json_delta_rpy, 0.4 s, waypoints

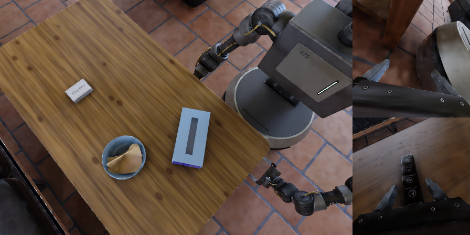R 600 -464 137, 74 -30 -60, -37 -93 0, 75. L 353 180 177, -16 -78 -60, -93 -8 35, 110. Camera 774 -69 1308, -24 -23 -94, -72 69 2

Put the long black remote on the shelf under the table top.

{"right": {"position": {"x": -52.9, "y": -26.2, "z": 27.0}, "rotation": {"roll": 0.3, "pitch": 0.7, "yaw": -1.1}}, "left": {"position": {"x": 0.0, "y": -0.1, "z": 0.1}}}
